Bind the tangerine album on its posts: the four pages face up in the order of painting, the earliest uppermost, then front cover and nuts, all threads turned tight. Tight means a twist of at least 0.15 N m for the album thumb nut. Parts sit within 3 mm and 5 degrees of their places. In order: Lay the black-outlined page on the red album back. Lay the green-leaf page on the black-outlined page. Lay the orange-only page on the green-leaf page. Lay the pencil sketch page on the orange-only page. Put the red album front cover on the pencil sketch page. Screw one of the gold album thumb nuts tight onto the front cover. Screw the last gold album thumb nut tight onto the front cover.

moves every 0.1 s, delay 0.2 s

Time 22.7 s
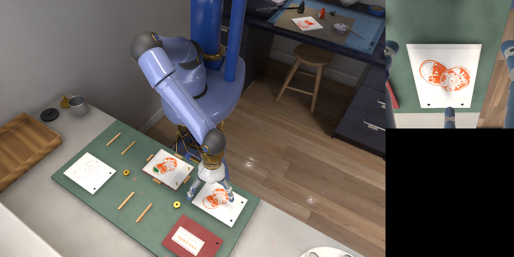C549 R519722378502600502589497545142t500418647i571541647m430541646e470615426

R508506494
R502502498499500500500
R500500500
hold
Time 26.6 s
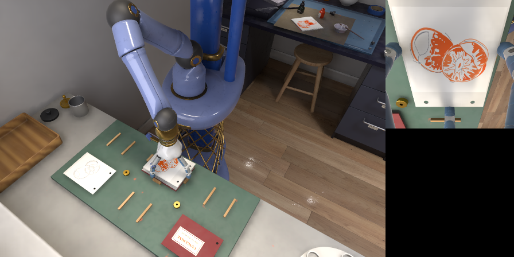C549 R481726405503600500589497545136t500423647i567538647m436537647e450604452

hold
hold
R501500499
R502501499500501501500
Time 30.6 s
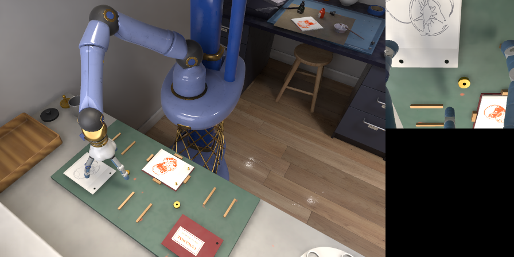C549 R423722401502600503589497546142t500418646i571541647m429541647e430617469

R475509498
R489507499
hold
hold
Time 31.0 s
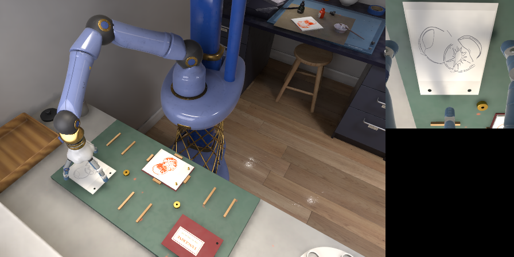C549 R406725400501600503589498546142t500418646i571541647m429541647e426625468

hold
hold
hold
R500499499
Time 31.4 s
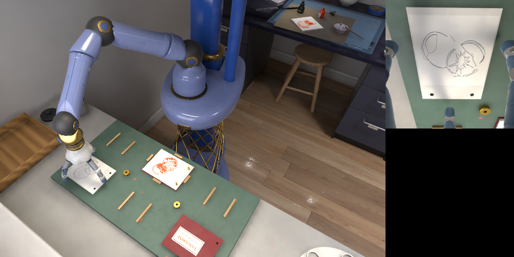C549 R406725400500600503589498546142t500418646i571541647m429541647e426624468

hold
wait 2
R503507502500500499500
R506514503
R504516502500500499500
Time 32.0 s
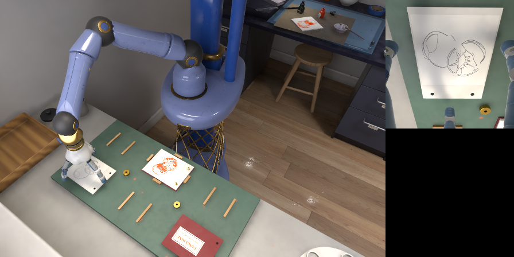C549 R406725400501600502589498546142t500418646i571541647m429541647e426625468

R502513501
R500507500
hold
hold
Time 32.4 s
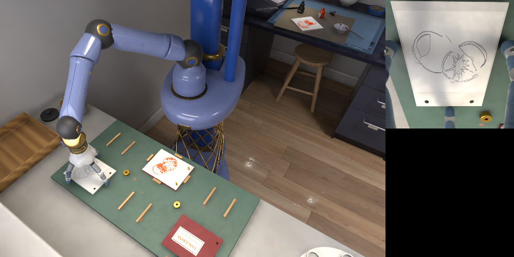C549 R407731401502600503589497546142t500418646i571541647m429541647e425627467

Rt500504500i497499500m503498500
Rt500506500i495497500m504497500
Rm504497500
Rt500505500i496498500m504498500
Rt500501501i498499501m503499501
Rt500503502i496498502m505498502
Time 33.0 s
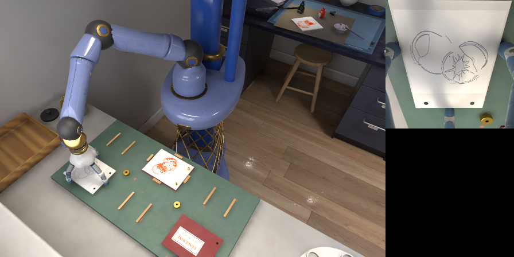C549 R407731401502600502589497546139t500422646i567539647m433538646e425627467

Rt500504502i495497502m505497502
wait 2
R501491501
R503481501
R515477501
R530480502500500499500e508481507
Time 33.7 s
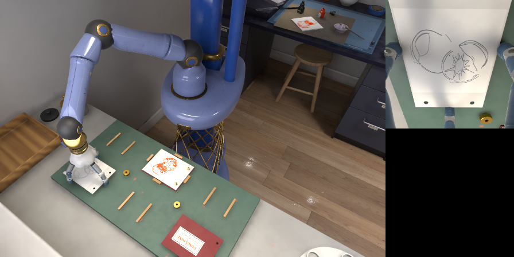C549 R407730401502600502589497546137t500423647i566538647m434538647e425626467

R542488502
R548496502499500499500
R551500502
R551500503
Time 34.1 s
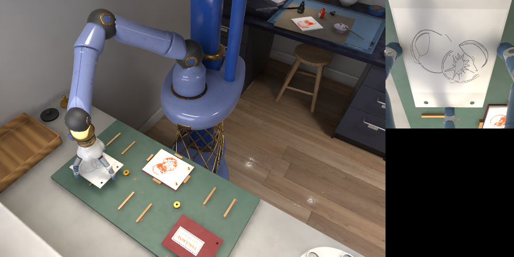C549 R421722402502600502589498546137t500423647i566539647m434538647e430616469

R551500504i496496501
R551500503500500498500
R550500503
R550500503e514491489
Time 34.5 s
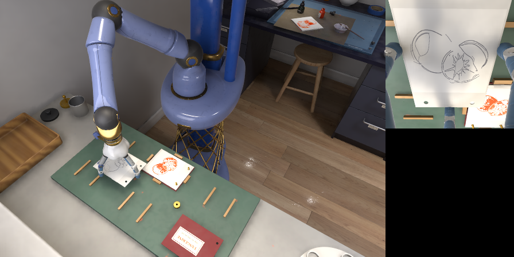C549 R442722403502600501589498546137t500423647i566538647m434538647e437609466

R552499503500500499500e515491488
R551500503
R547503503500500499500
R543507502500500498500
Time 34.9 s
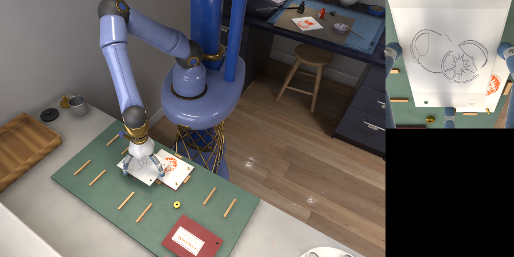C549 R461722404502600501589497545137t500423647i566538647m435538647e442605462

R530511502
R517512501
R508508500
hold
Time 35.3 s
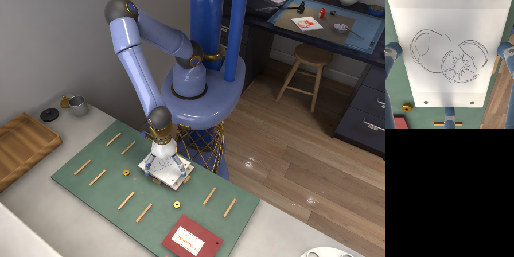C549 R479726405503600501589497545137t500423647i566538647m435538647e449604453

hold
hold
hold
R500501500499500500500
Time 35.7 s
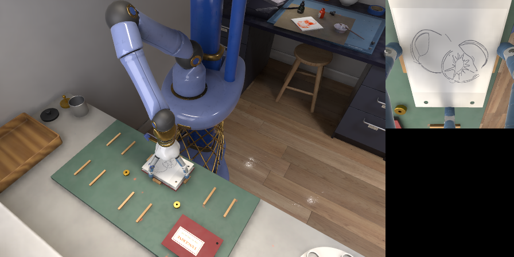C549 R480727405504600501589496545137t500423647i566538647m435538647e449605452

R500502500
R500503500499500501500
R500504500
R500504501
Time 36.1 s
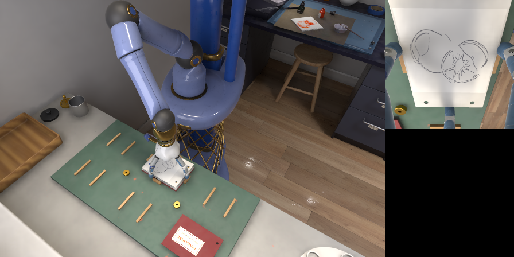C549 R480728405503600500589497545137t500423647i566538647m435538647e450604452

R500503500
hold
hold
hold
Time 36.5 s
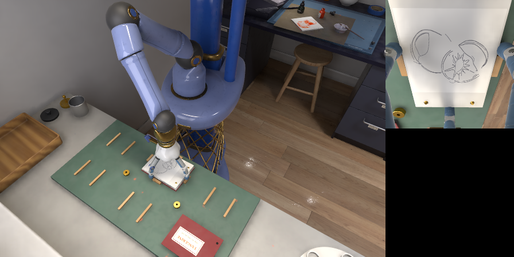C549 R480729405503600500589498545137t500423647i566538647m435538647e450605451

Ri495496502m503497501
hold
Rt500502500i498498501m501499500
Rt500500501i501500500m500501500
Rt500499500i501501500m499501500
Rt500498500i502501500m499501500
Rt500498500i502501500m498501500
Rt500497500i503501500m497502500
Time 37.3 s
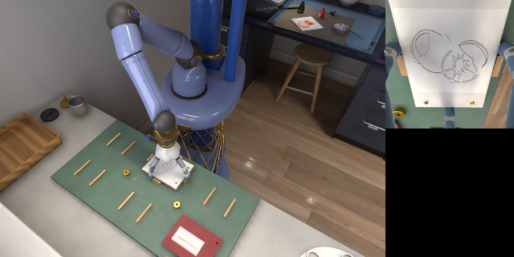C549 R480729405503600500589498545140t500422647i568539647m433538647e450605451

Ri502501500m497502500
Ri501501500
Rt500499500m499501500
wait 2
R501490498
R503480493
R508481477
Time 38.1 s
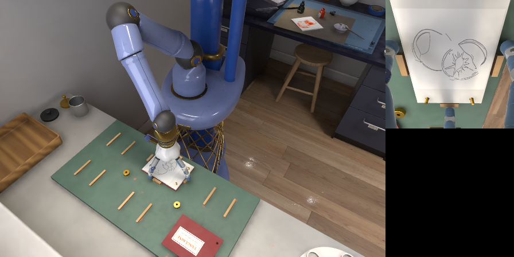C549 R480729405503600500589498545142t500418647i571541647m429541647e450604452

R513488461
R516495451501500500500
R517498449e506525465
R518499448
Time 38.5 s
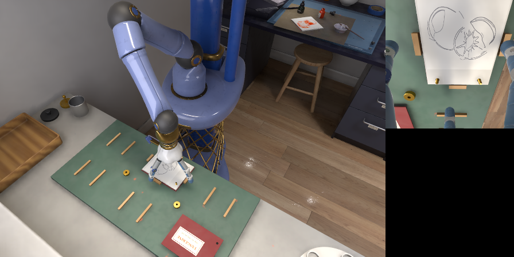C549 R484722393503600500589498545142t500418647i571541647m429541647e452608445

R517499447
R517499448500501501500
R517500448
R517500448
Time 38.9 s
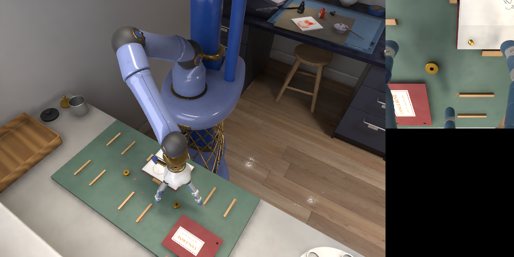C549 R491722374503600501589497545142t500418647i571541647m429541647e456616434

R516500448
R516500449
R515502453499500501500
R511507464
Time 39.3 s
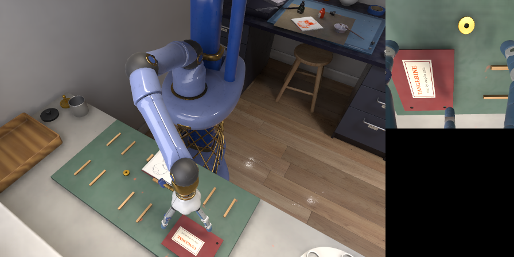C549 R499722349502600503589497545142t500418647i571541647m429541647e470633417

R507510476
R502507488
hold
R500499499499500500500
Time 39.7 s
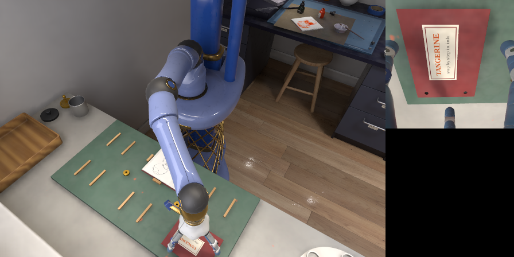C549 R503724336502600503589497545142t500418647i571541647m429541647e480643411

R500499500
R500501500
R499508500500500501500
R499514499
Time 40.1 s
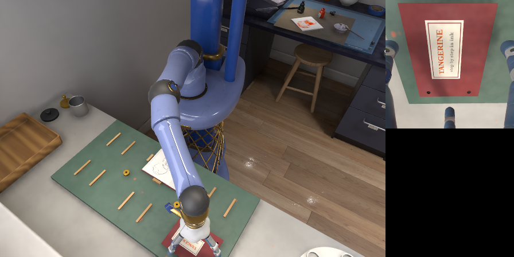C549 R504725335501600502589498545142t500418647i571541647m429541647e481644410

R500515499500499501500
R500513500
R500507500
hold
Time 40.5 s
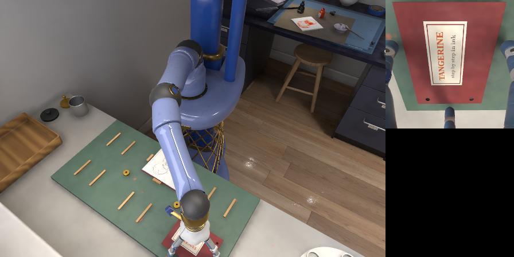C549 R503730335500600502589499546142t500418647i571541647m429541647e482647410

hold
Rt500503500i498499500m503498500
Rt500505500i496498500m504497500
Ri496498500m504497500
Rt500504500i496498500m504498500
Rt500504500i497498500
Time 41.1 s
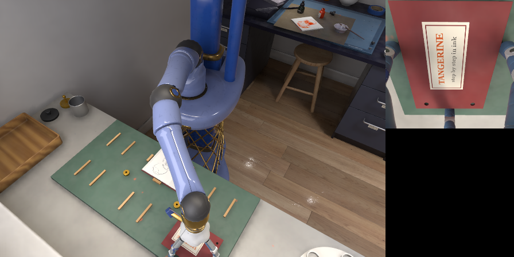C549 R503731335500600502589499546142t500421647i568539647m432539647e482647409

Rt500502501i496498502m504498502
Rt500503501i495497502m505497502
Rt500504501i493496502m507496502
hold
Rm506497501
Rm505497501
R500499500
R500490500
R499481503
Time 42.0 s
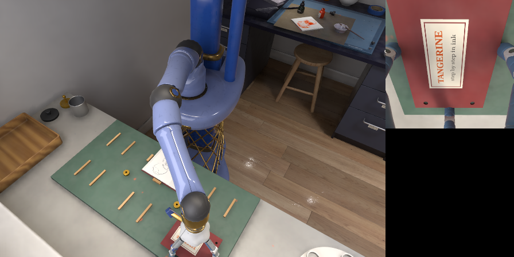C549 R503731335500600502589499546136t500423647i566538647m435537647e482647409

R495477515
R491479528
R487486540500500499500
R485495546500500499500
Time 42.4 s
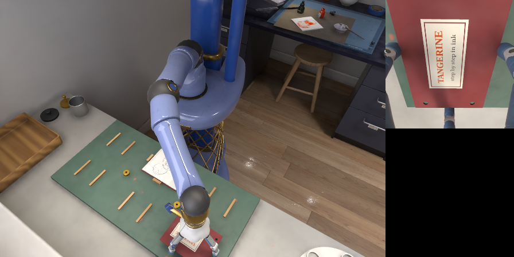C549 R503725337500600502589499546136t500423647i566538647m435537647e479641411

R484499549
R484500549501500499500
R484500549e474475530
R484500549501500499500e477477531
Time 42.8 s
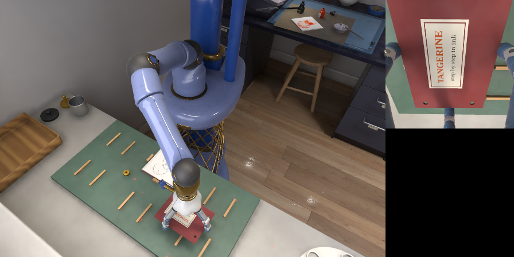C549 R496722358501600501589499546136t500423647i566538647m435537647e462622426

R484500549t500505502i495496502e481477531
R485500549501500499500
R484500549
R484501548500501499500
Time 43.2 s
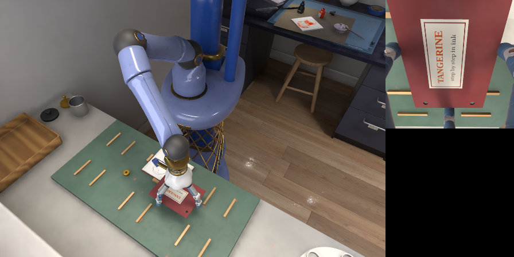C549 R490722376502600500589498545136t500423647i566538647m435537647e455615435

R485504546
R487507542
R490511529
R494512517
